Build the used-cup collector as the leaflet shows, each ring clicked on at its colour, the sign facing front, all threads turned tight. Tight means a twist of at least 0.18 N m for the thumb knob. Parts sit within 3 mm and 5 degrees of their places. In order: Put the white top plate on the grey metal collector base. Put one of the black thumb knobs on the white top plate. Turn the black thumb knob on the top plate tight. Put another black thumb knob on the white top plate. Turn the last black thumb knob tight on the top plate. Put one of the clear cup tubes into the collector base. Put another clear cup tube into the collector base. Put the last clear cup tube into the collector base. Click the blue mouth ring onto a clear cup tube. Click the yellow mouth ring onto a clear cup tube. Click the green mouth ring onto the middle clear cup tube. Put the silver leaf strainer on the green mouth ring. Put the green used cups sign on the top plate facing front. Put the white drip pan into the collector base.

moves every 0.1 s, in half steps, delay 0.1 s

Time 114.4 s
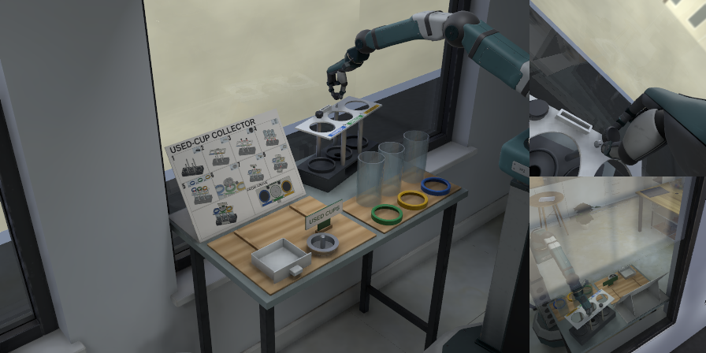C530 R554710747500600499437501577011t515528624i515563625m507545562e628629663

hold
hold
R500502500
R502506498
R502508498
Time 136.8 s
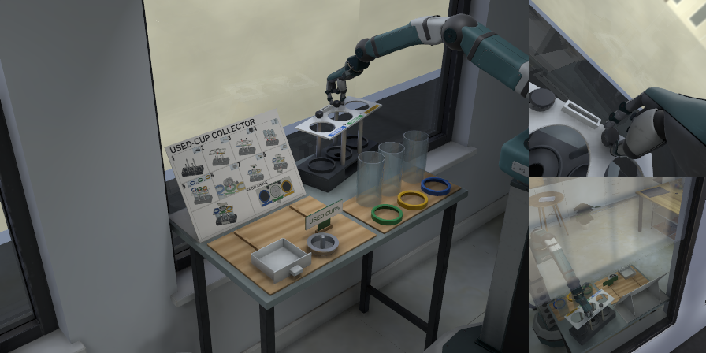C530 R554715747500600500437500577004t503533625i527558626m507544569e628631663

Rt514512497i494486494
Rt514513496i494486493
Rt513515495i494486493
Rt512516495i494485494
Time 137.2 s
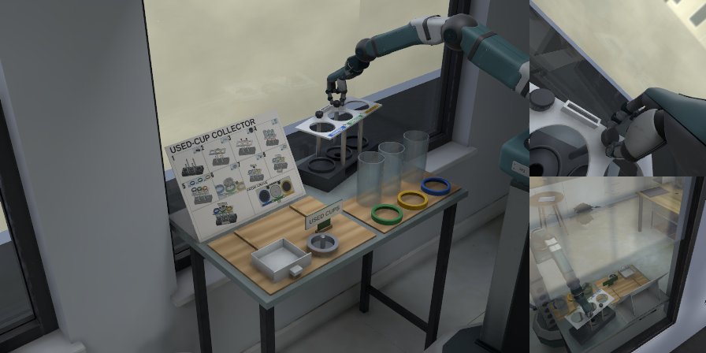C530 R554715747500600500437500577010t509528625i522561626m507544569e628631663

Rt511518495
hold
Rt502500500i499501500
Rt500496499i499504500
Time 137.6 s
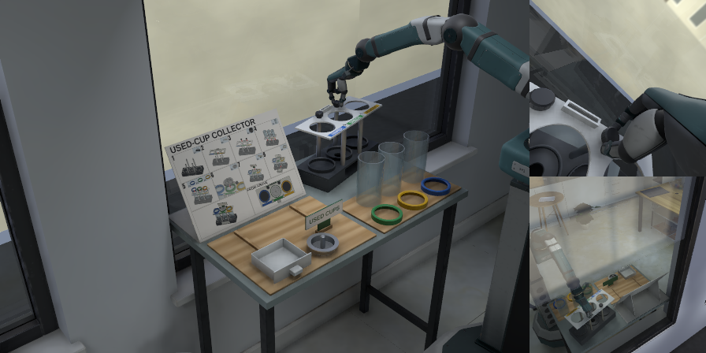C530 R554715747500600500437500577012t515527625i516563626m507544569e628631663

R500500498i500505500
Rt496498499i504503499
Rt490501500i510499500
Rt486505500i514495500
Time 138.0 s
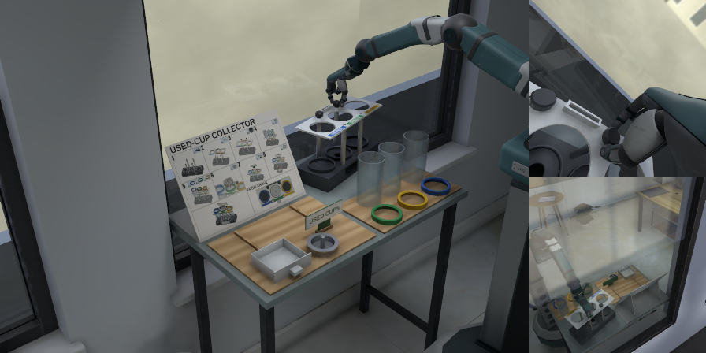C530 R554715746500600500437500577017t513523624i518567625m507544569e628631663

Rt487507500i512493500
Rt495509500i504491499
Rt505513499i496488497
Rt512516498i492484495
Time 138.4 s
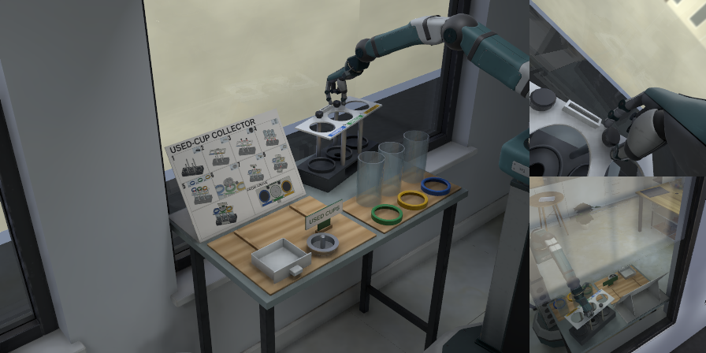C530 R554715747500600500437500577004t501533624i530558625m507544569e628631663

Rt515510499i493487496
Ri493487496
Ri493487495
Rt513512497i492487494
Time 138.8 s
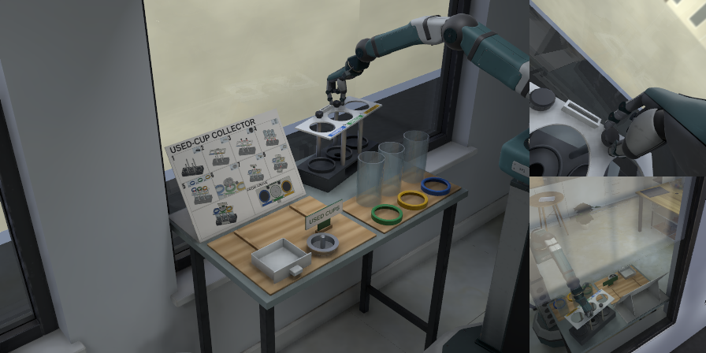C530 R554715747500600500437500577006t505531625i528558626m507544569e628631663

Rt513513496i492486493
Rt513514495
Rt512516495i495485494
Rt511517495
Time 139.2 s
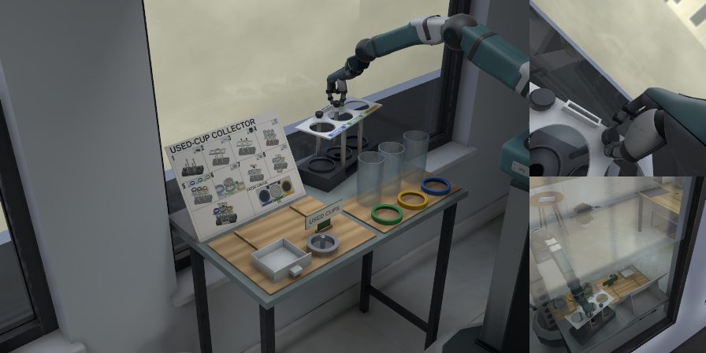C530 R554715747500600500437500577011t511528625i521561626m507544569e628631663

Rt509518494i497484494
Rt503500499i497500499
Rt500498499i498503499
Rt500496500i500504500
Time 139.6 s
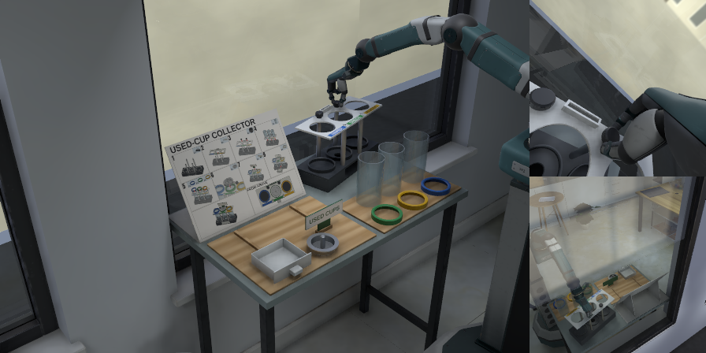C530 R554715747500600500437500577013t515526625i515563625m507545569e628631663

Rt498497500i503503500
Rt492499500i508500500
Rt487504500i513497500
Rt486507500i513493500
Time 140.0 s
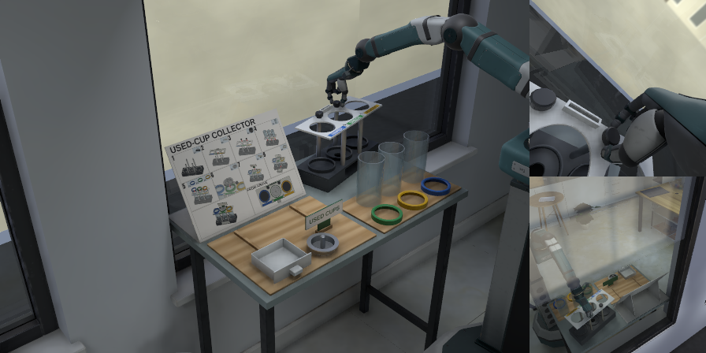C530 R554715746500600500437500577016t508524625i524565625m507545569e628631663

Rt492508500i508492500
Rt501511499i499490498
Rt510515499i493486496
Rt512516497i491484494
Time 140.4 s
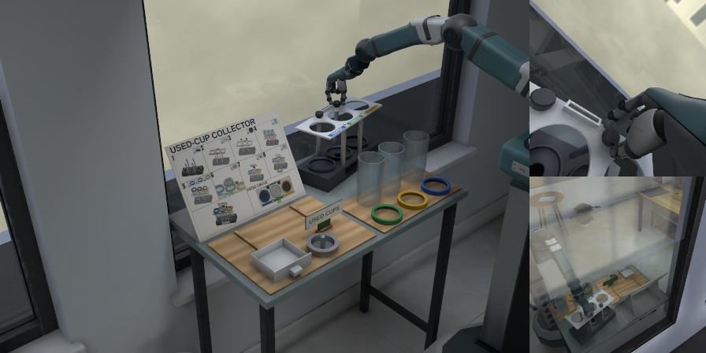C530 R554715746500600500437500577003t501533624i530557625m507545569e628631663

Rt514510499i493487496
Ri493488495
Rt514510498i492487494
Rt513512497
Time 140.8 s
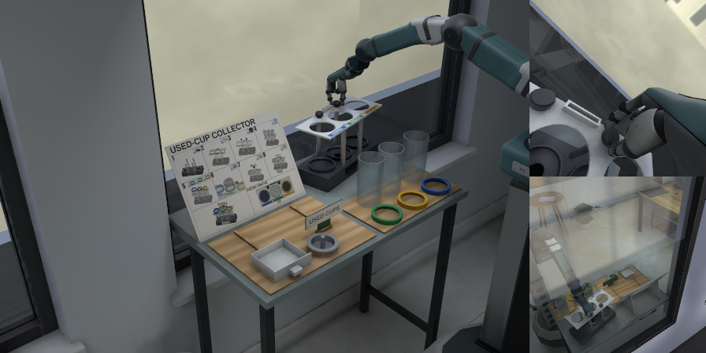C530 R554715747500600500437500577006t505531625i527559626m507545569e628631663

Rt513514496i493486494
Rt513516495
Rt512517494i495485493
hold
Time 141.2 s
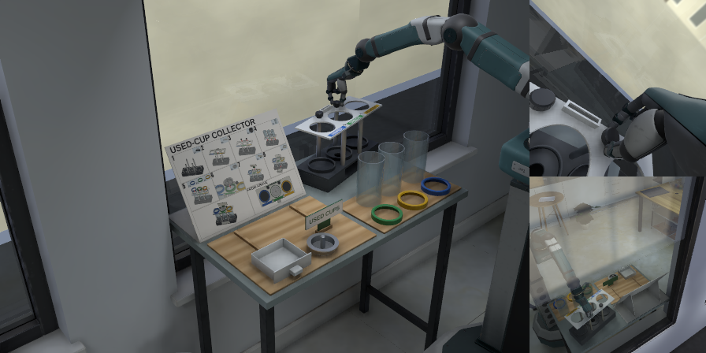C530 R554715747500600500437500577010t511528625i521562626m507545569e628631663

R500500500t508518494i498483494
Rt501499500i498501500
Rt500496499i500505500
Rt498496500
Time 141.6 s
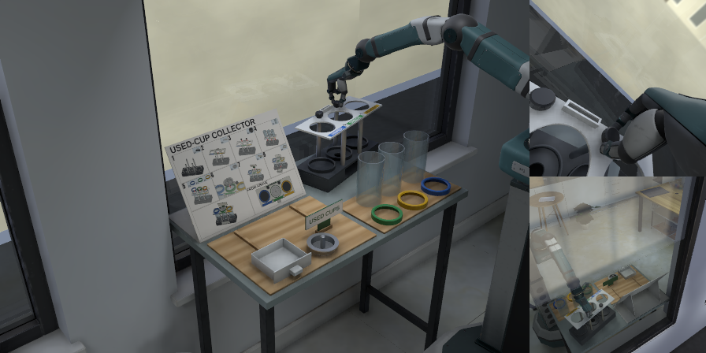C530 R554715747500600500437500577013t516526625i515564626m507544569e628631663

Rt494498500i506502500
Rt488502500i511498500
Rt485506500i513494500
Rt489508500i510492500
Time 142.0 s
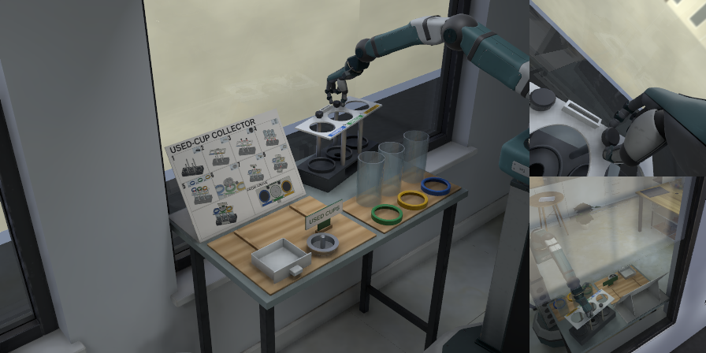C530 R554715747500600500437500577014t504525625i526564626m507544569e628631663

Rt498510500i503491499
Rt507514499i495487497
Rt512516498i491484495
Rt514510499i492487496
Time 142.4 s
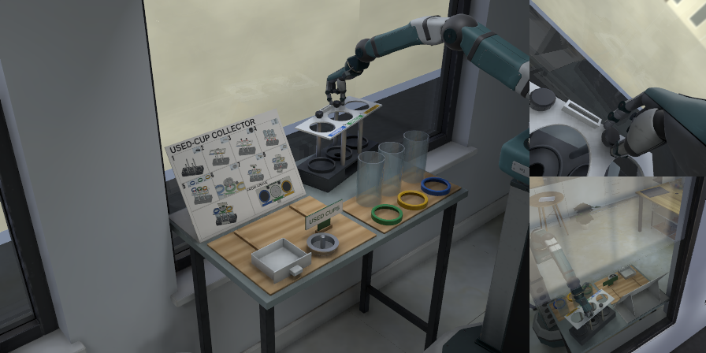C530 R554715747500600500437500577002t501534625i529557626m507544569e628631663

Ri493488495
Rt514511498
Rt513513497i494487494
Rt513514495i494486493
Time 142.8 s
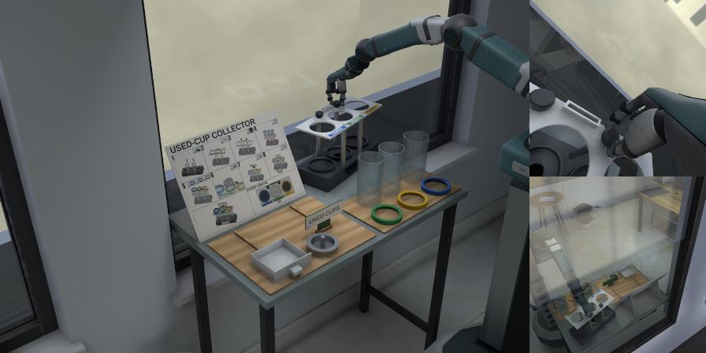C530 R554715747500600500437500577007t506530626i525559626m507544569e628631663

Rt513515495i494486493
Rt512516494
Rt511518494i497484494
Ri498484494
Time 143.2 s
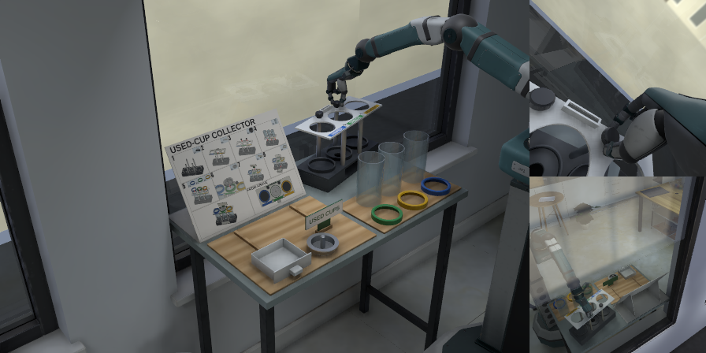C530 R554716747500600500437500577011t512527625i520562625m507544569e628631663

Rt502500500i496501500
Rt501497500i498504500
Rt500496500i500505500
Rt497498500i503503500
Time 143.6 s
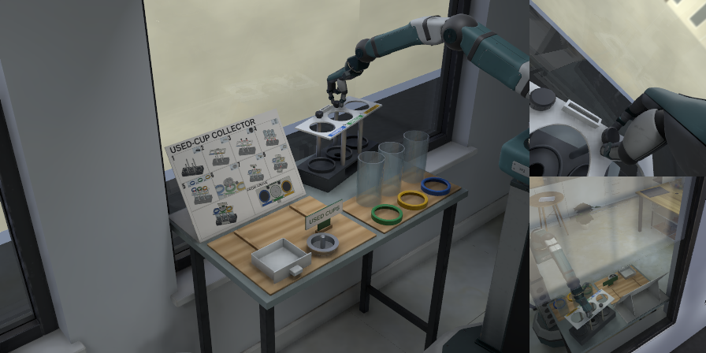C530 R554716747500600500437500577015t515525625i515565625m507544569e628631663

Rt491500499i509500500
Rt486505499i513495500
Rt487507500i513493500
Rt493508500i506492499
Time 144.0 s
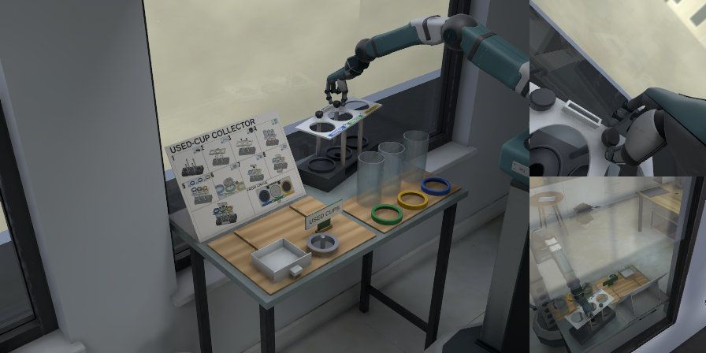C530 R554715747500600500437500577012t502527624i529563626m507544569e628631663

Rt504512500i498489498
Rt511515498i492485495
Rt512515498i491484495
Rt514510499i493487496
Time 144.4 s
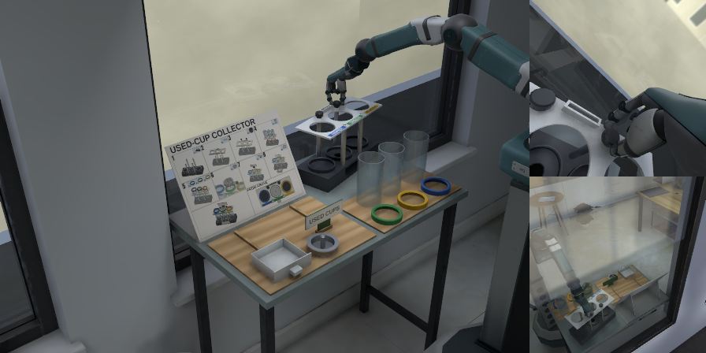C530 R554715747500600500437500577003t502534625i528557626m507544569e628631663

Rt514510498i493487495
Rt515511497
Ri493486493
Rt514514496i494486493
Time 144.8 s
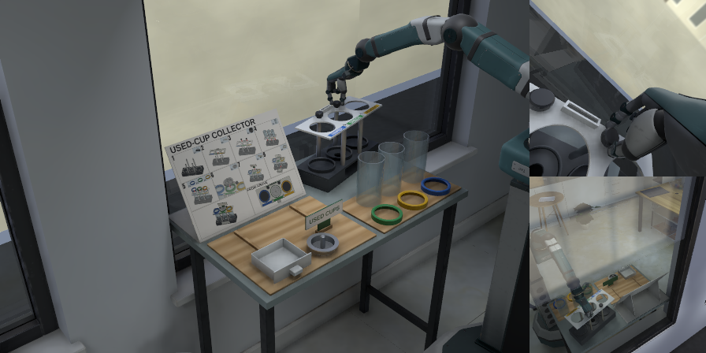C530 R554715747500600500437500577007t505530625i525559626m507544569e628631663

Rt514516495i495485493
Ri497484494
Rt510518494i497484494
hold
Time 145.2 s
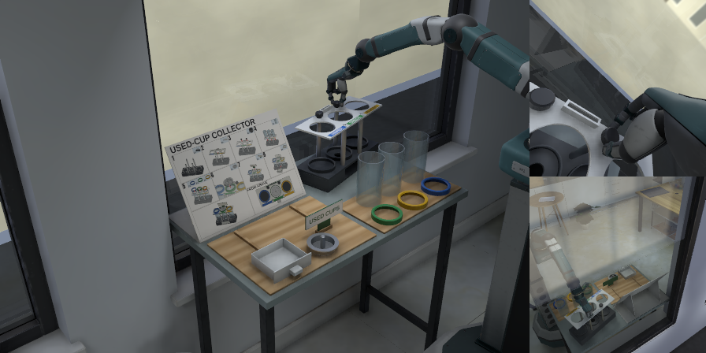C530 R554716747500600500437500577011t513527625i518562626m507544569e628631663

Rt501498499i498502499
Rt500496500i500505500
Rt498496500i502505500
R500500500t493499500i507502500
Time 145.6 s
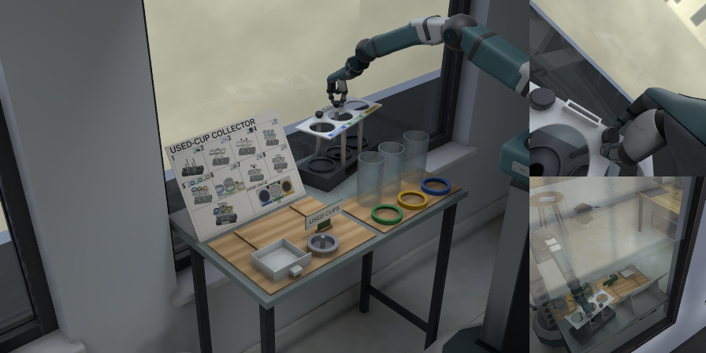C530 R554715747500600500437500577017t515524625i516566625m507545569e628631663

Rt487503500i512497500
Rt485507500i513493500
Rt490508500i509492500
Rt500510500i501491499
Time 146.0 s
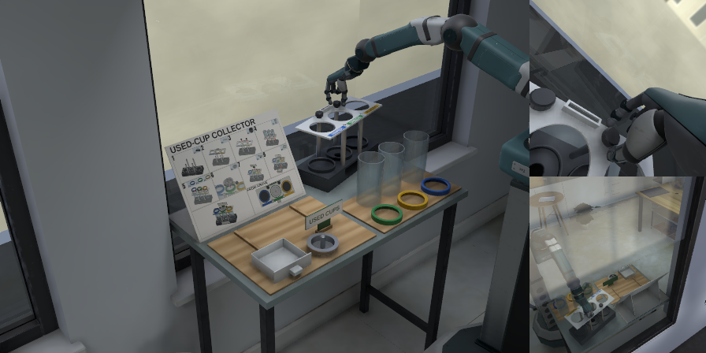C530 R554716747500600500437500577009t499528625i530561626m507544569e628631663

Rt509514498i494487496
Rt513516497i491484494
Rt514510499i493487496
Rt514509499
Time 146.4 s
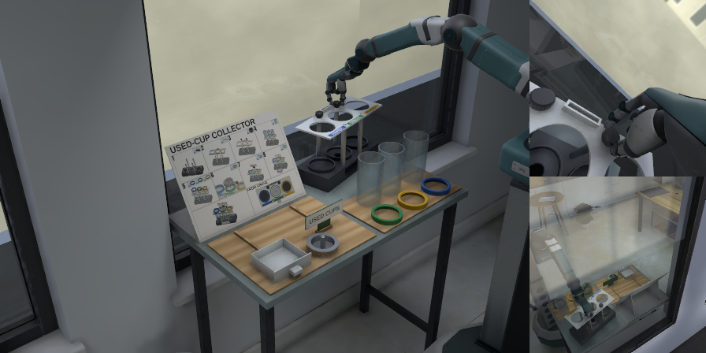C530 R554716747500600500437500577003t502534624i528558626m507544569e628631663

Rt514510498i493487495
Rt514512497i492487494
Rt514513496i493486493
Rt513515495i494486493
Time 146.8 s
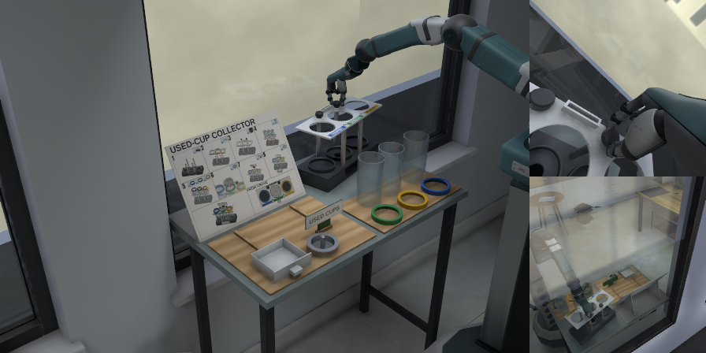C530 R554716747500600500437500577009t508529625i523560626m507544569e628631663

Rt512517494
Rt511518494i497484494
Ri499484494
Rt502500500i497501500
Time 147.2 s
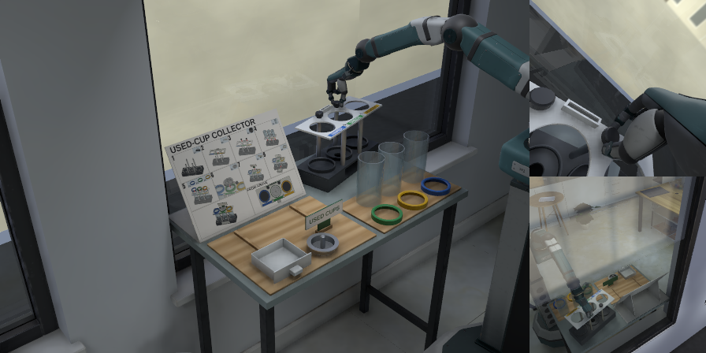C530 R554716747500600500437500577011t515527625i517562625m507544569e628631663

R500498498t500496500i498504500
Ri500505500
Rt496498500i505503500
Rt490501500i510499500
